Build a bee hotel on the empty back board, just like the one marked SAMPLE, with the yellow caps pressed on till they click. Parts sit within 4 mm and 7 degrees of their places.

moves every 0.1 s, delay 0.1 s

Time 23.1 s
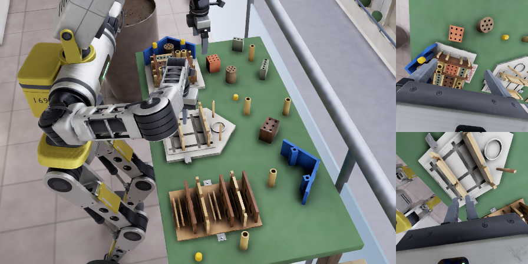C548 R486752485500600500597500474017e477677418 L501740574500600500527499404110e443671615

R507501471500535501500
R508501470500535500500
R508501471500535500500
R507500471499535500500
R507500471499535500500
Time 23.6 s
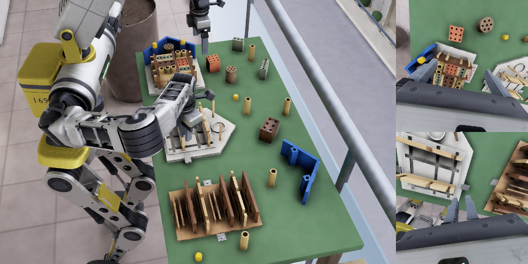C548 R490752469500600501559501419017e470675404 L501740574500600500527499404110e443671615

R507501471500535500500e485497482
R507501471500535500500e484497482
R507500471500534500500e485499484
R507500471499534500500
R507500471499535500500
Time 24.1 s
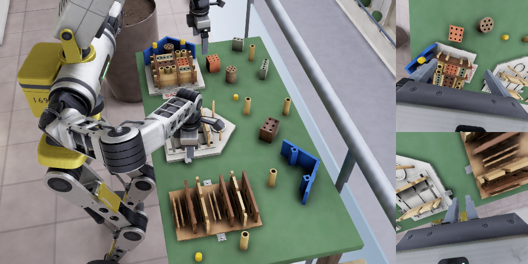C548 R494752453500600501495501400017e461674394 L501740574500600500527499404110e443671615

R507501471500535500500
R508501471500535500500
R508501471500535500500e487509486
R507500471500535500497e487511486
R506500471500534500497e487513486
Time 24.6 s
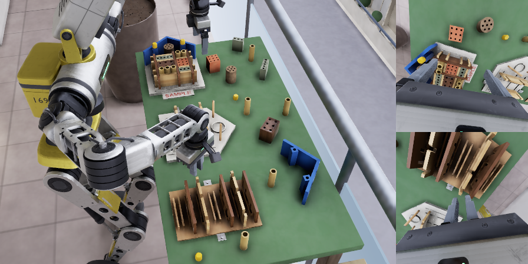C548 R498753436500600501433501426017e453677385 L501740574500600500527499404110e443671615

R507501471499534500500e488512487
R507502472499533501500e490509490
R506504476500529500500
R504510485500519500500
R502513493500508500500
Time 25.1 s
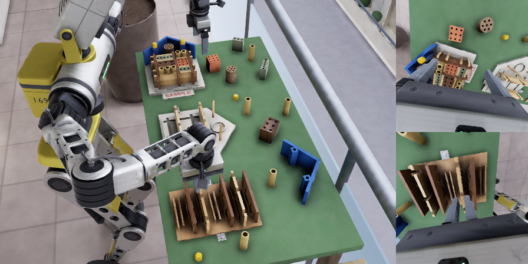C548 R502754422500600500403500476014e446683378 L501740574500600500527499404110e443671615

R501509498499502500500
hold
R500500500500500500500
R500500500
hold
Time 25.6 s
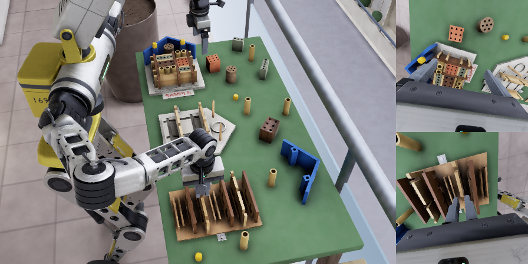C548 R502757421500600500402500481014e447684378 L501740574500600500527500404110e443671615

hold
R500507500
R500515500
R500522500
R500525500e504516498
R500521499e502517497
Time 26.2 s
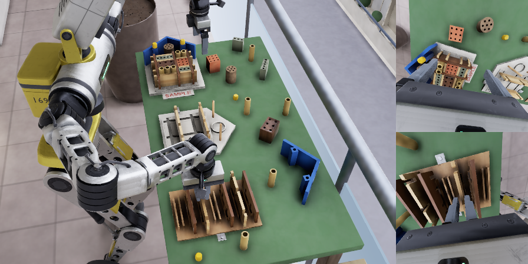C548 R502763421500600500402500481014e448686378 L501740574500600500527500404110e443671615

R500513499e501512498
R500505500e500505499
hold
hold
R500500501500500500486
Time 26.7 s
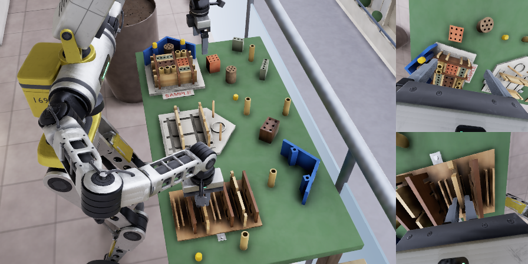C548 R502770421500600500402500481014e449692378 L501740574500600500527500404110e443671615

hold
R500500500
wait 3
R500490500
R500477501500499500500
R500461505500495500500
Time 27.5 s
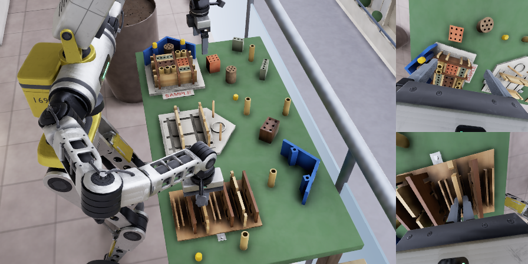C548 R502768421500600500402500481007e449691377 L501740574500600500527500404110e443671615

R499452510500488500500
R498462519500478500500
R498478527500469500500e512488511
R499490530500465500500e515489513
R498495531500465500500
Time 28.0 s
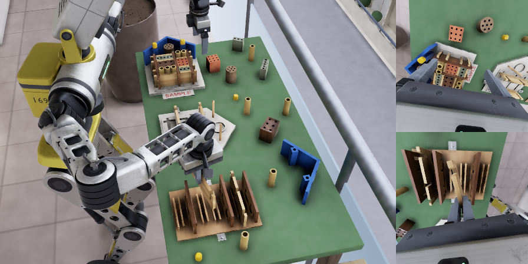C548 R501749429500600500413500450007e449684380 L501740574500600500527500404110e443671615

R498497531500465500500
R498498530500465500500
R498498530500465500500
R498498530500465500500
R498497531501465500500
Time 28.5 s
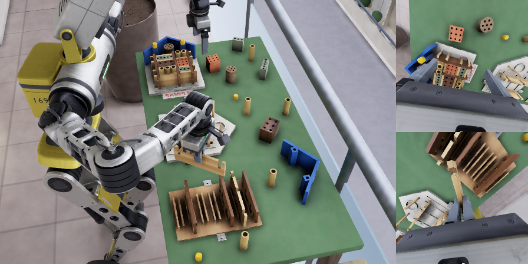C548 R500747446500600499464500407007e459682388 L501740574500600500527500404110e443671615

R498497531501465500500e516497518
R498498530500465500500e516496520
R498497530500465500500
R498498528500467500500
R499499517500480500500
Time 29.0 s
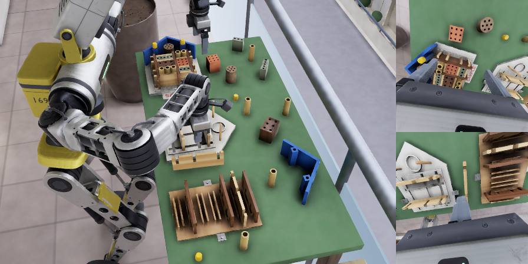C548 R499745463500600500531500405000e468681399 L501740574500600500527500404110e443671615

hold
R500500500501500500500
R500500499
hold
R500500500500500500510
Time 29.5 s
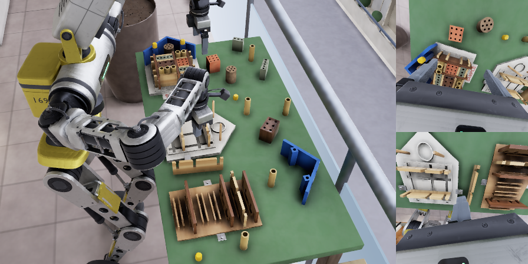C548 R498745467500600500548500412000e470681401 L501740574500600500527500404110e443671615

R500504496500505500508
R500509491500511500510
R500518484500519500500
R500526478500526500515
R500526482500522500500
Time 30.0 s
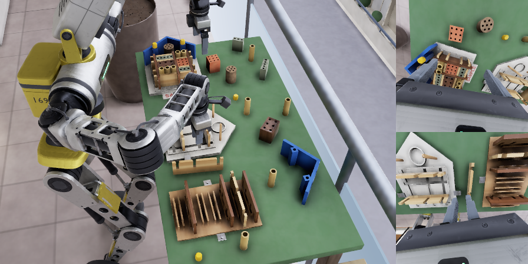C548 R498750463500600500532500405020e469683398 L501740574500600500527499404110e443671615

R500521490500512500500
R500512496
hold
R500500500
hold
hold
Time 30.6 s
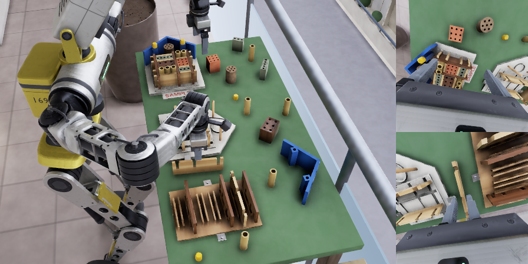C548 R499759458500600500511500401022e467687395 L501740574500600500527499404110e443671615

R500507500
R500515500
R500523500
R500526500
R500521500
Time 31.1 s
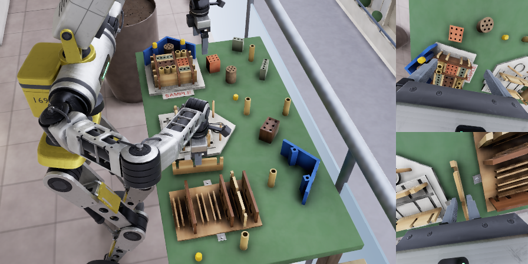C548 R499766458500600500511500401022e468690395 L501740574500600500527500404110e443671615

R500513500e503502504
R500506500e502500503
hold
R500500500
R500500500500500500478
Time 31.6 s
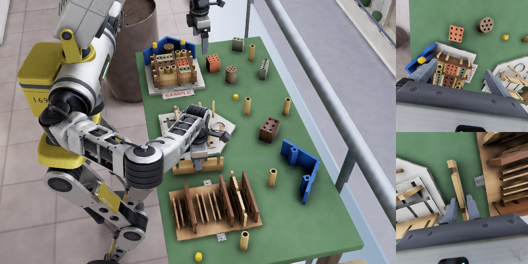C548 R499771458500600500511500401022e470693396 L501740574500600500527500404110e443671615

hold
hold
hold
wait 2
R500489500
R500477501
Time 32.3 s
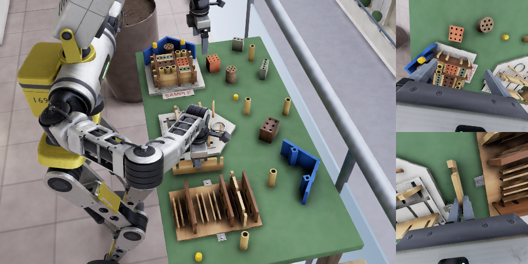C548 R499771458500600500511500401007e470693396 L501740574500600500527500404110e443671615

R500461504500496500500
R500451509500489500500
R499460519500478500500
R498477527499469500500
R498490530499465500500e514494524
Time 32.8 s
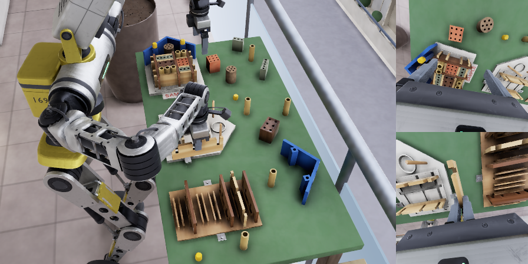C548 R498752463500600500529500404007e469684398 L501740574500600500527500404110e443671615

R499496531500465500500e514497524
R499497531501465500500e513501523
R498498531501464500500e512501523
R498498530500464500500e512503524
R499498530500465500500e511503525
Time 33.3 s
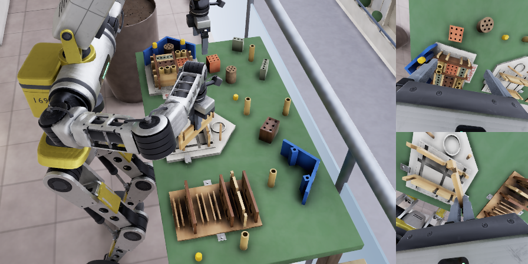C548 R497748480500600500583500444007e476683411 L501740574500600500527500404110e443671615

R499500530500466500500e510505525
R498503529501467500500e509507524
R498512524501471500500
R499520520500476499500
R500526512500485499500
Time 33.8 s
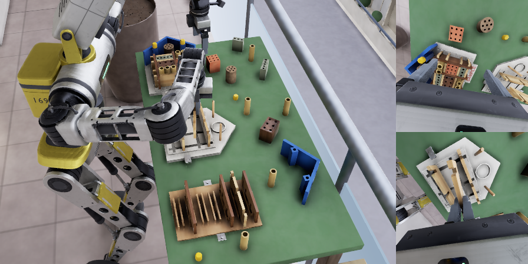C548 R496750495500600500600500505007e482687425 L501740574500600500527500404110e443671615

R500527505500494500500
R500523501500498500500
R500517501
R500512500
R500508500
